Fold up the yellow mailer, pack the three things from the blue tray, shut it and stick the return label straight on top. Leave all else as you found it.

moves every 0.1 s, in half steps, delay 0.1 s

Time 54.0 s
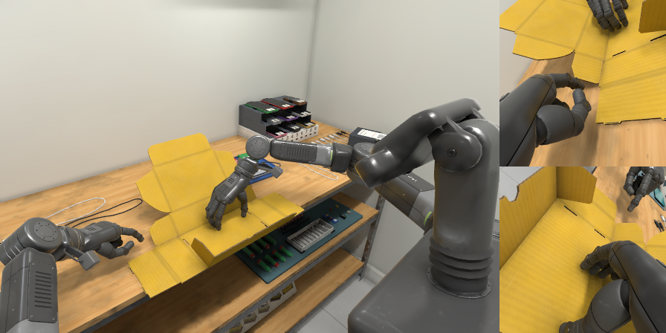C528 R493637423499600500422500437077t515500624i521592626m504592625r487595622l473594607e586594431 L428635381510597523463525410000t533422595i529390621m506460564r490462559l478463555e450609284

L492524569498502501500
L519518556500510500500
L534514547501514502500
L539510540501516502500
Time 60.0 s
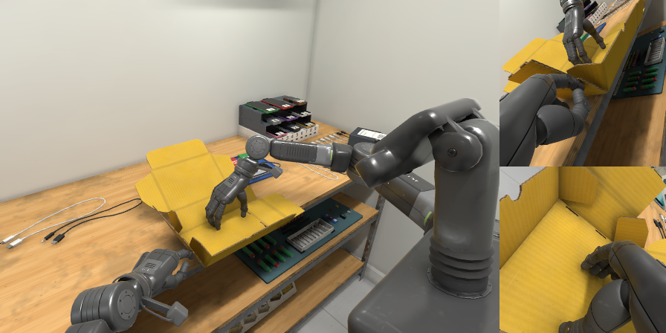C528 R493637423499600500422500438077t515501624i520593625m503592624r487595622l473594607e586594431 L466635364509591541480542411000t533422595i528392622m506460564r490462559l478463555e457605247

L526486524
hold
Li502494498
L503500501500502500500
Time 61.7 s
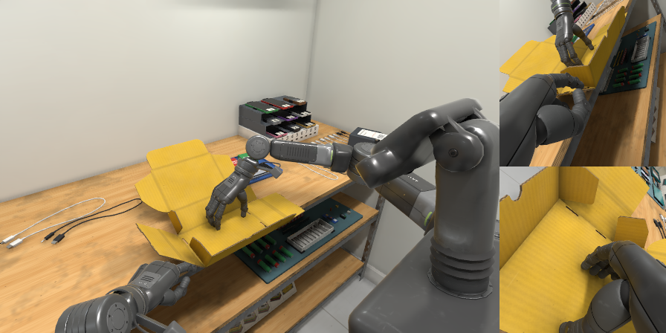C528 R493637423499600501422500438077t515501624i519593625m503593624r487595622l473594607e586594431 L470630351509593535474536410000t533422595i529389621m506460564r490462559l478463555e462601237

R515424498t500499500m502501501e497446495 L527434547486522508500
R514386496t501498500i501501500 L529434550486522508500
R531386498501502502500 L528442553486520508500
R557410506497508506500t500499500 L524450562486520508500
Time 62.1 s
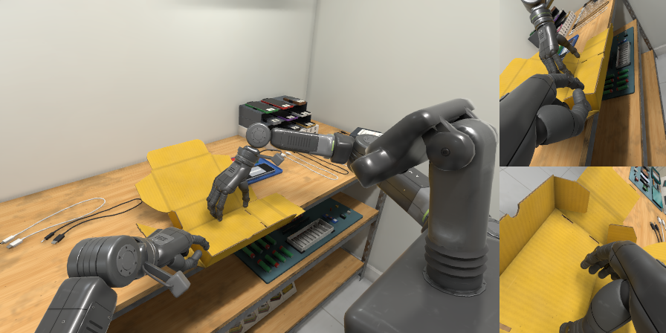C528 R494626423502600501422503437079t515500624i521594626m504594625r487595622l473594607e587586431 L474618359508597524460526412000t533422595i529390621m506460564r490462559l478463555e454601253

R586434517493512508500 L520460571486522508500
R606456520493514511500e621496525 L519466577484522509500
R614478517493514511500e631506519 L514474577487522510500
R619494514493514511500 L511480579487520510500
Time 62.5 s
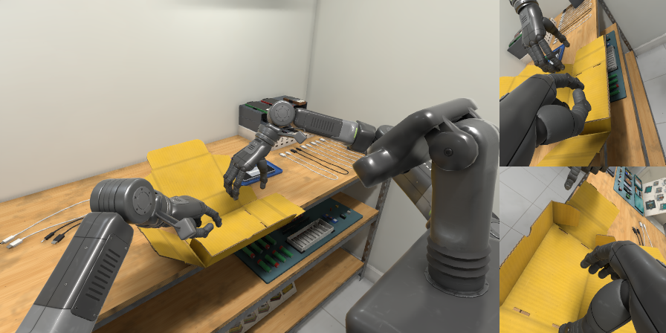C528 R508612425497600499419497442080t515499624i521594626m504594625r487595622l473594607e602582434 L478610372506599514446515417000t533422595i529390621m506460564r490462559l478463555e450597277

R621506513493514511500 L508488581487522510500
R618516513493514511500 L506490582486522508500
R617526511491514512500 L506496582486522508500
R616530509491514512500e631532466 L503500581486520508500
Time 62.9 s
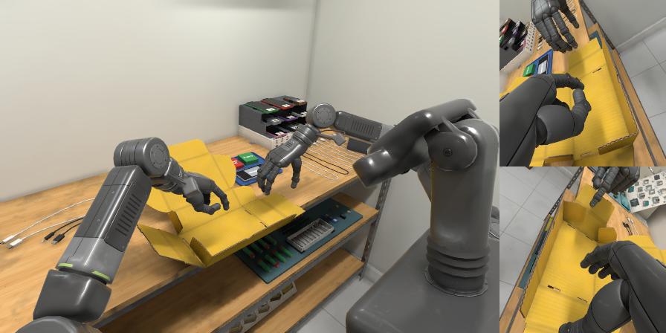C528 R527612427489599496415489449080t515499624i521594626m504594625r487595622l473594607e629587435 L479607385502600506436506423000t533422595i529390621m506460564r490462559l478463555e452593299

R616534509493514511500 L500502564491516508500
R613536508493514511500 L500502532
R590532504493512508500
R548516500 L498498497
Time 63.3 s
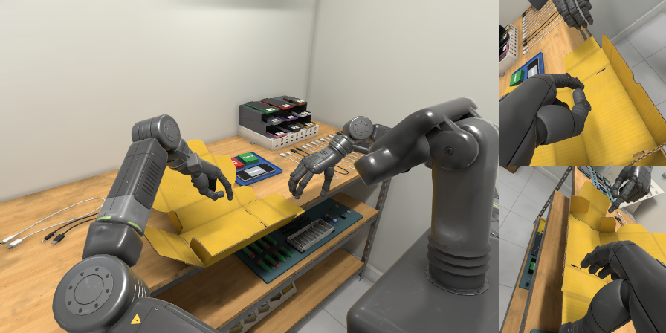C528 R552619430479597492411478460080t515499624i521594626m504594625r487595622l473594607e655593426 L480607399498600497427496432000t533422595i529390621m506460564r490462559l478463555e458589316

hold
L497500499
hold
hold
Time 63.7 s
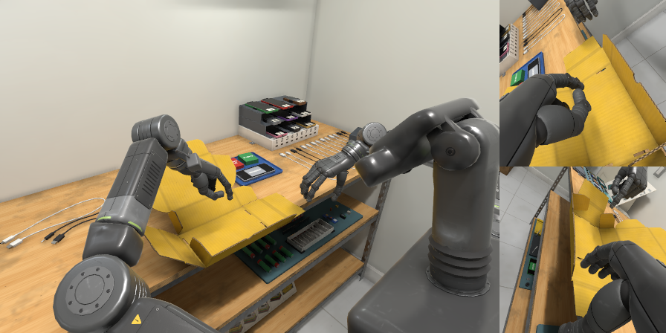C528 R558621430477597491411475463080t515499624i521594626m504594625r487595622l473594607e661595422 L479607399497600498427496432000t533422595i529390621m506460564r490462559l478463555e458589316

hold
L499498494
R498498497 L499498491
hold
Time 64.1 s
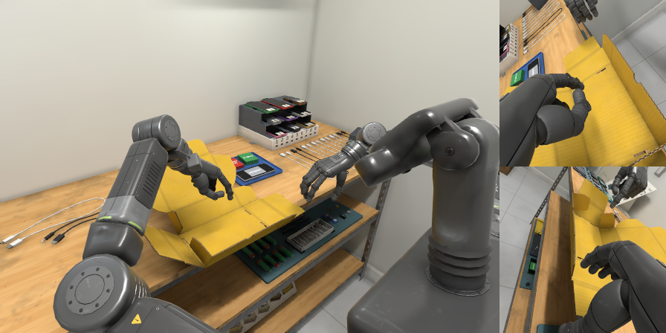C528 R558621430477597491411475463080t515499624i521594626m504594625r487595622l473594607e661595422 L480607399497600498427496432000t533422595i529390621m506460564r490462559l478463555e458589316

hold
hold
hold
Lt499510511i498501501m500502507r500501502
Lt495537527i496502502m499496531r500504518l501503508
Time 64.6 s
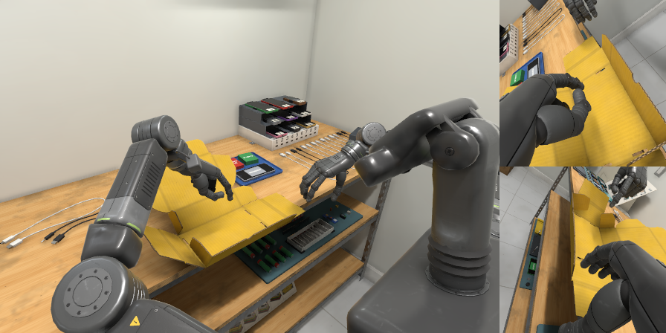C528 R558621430477597491411475463080t515499624i521594626m504594625r487595622l473594607e661595423 L480607399497600498427496432000t533422595i529390621m506460564r490462559l478463555e458589315

Lt490565530i494503503m499473554r499487549l501500532
Lt486575517i494504502m499441551r497446559l497473551
Lt486555502m499445528r498430541l492435539
Lt491531496m499466507r499445513l493441517
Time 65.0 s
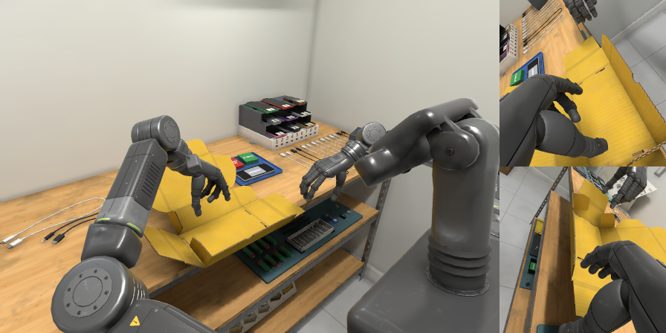C528 R558621430477597491411475463080t515499624i521594626m504594625r487595622l473594607e661595423 L480607399497600498427496432070t522493627i522394624m505421624r488433619l476452601e458589315

Lm500482500r500477499l498464496
Lr500492498l500486494
Ll501491496
Rt510507501i500506499m500502500
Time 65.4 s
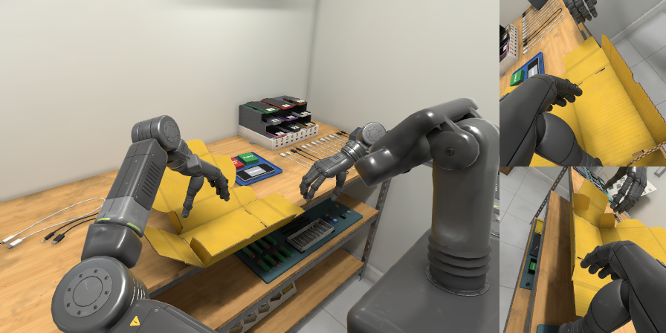C528 R558621430477597491411475463080t515499624i521594626m504594625r487595622l473594607e661595423 L480607399497600498427496432096t515512623i521394624m504395626r488395622l472401605e458589315

Rt540529497i501517495m500515500r500507499l499503499
Rt556555482i504536483m500534495r499522495l496509496
Rt544575463i504536479m500544486r497539485l492516490
Rt503577453i504529478m500540478r496534484l490520485
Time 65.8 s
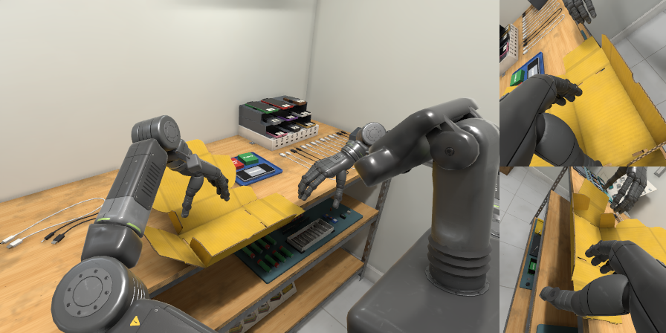C528 R558621430477597491411475463069t566537616i524622615m504620624r486610619l470600605e661595423 L480607399497600498427496432096t515512623i521394624m504394626r488393622l473397603e458589315

Rt485552467m500520486r497525482l492518484
Rt485523485i501505495m500508493r499508493l495514486
Rt491506499i501498502m500498502r500502498l497508491
Rt494495508i501489510m500465519r500485511l498501498
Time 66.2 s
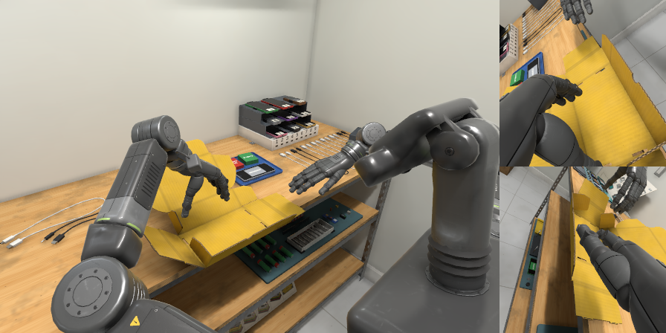C528 R558621430477597490411475463030t561601576i526642599m504649606r483641601l462619590e661595423 L480607399497600498427496432096t515512623i521394624m504394626r488393622l473397603e458589315

Rt489488514i502478518m501411509r504432516l503468516
Rt483482515i502474518m501399464r507401482l513428503
Rt480485510m501434439r506420448l517423466
Rt485490504i500489505r503466446l509454451
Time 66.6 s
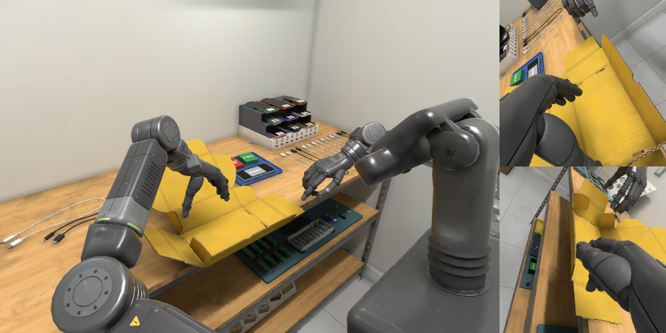C528 R558621430477597490411475463000t544587592i529617618m505546597r488551604l473563602e661595423 L480607399497600498427496432096t515512623i521394624m504394626r488393622l473397603e458589315

Rt492496500r501496473l505491465
Rt497497500i500498501m500500495r500500493l503501490
Rt500497501r500501495l501501495
hold
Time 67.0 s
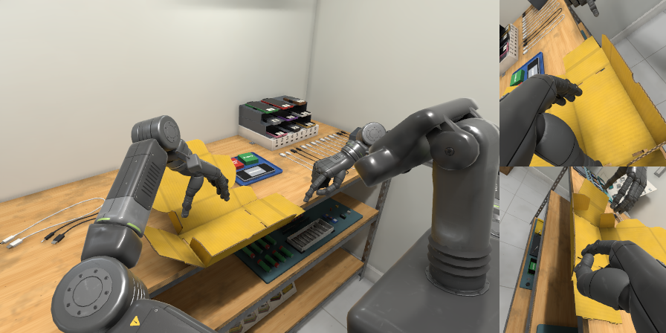C528 R558621430477597491411475463000t533580594i529610621m506540565r490537563l478537558e661595423 L480607399497600498427496432096t515512623i521394624m504394626r488393622l473397603e458589315

Rt500498500l500500498
L501504502t500489502i500510502m500505500r500506500l500505503
Rt499500500 L503516510t500483502i500516502m500511500r500511500l500509505
L505528516500502500500t500484501i500515501m500511500r500512500l500510505
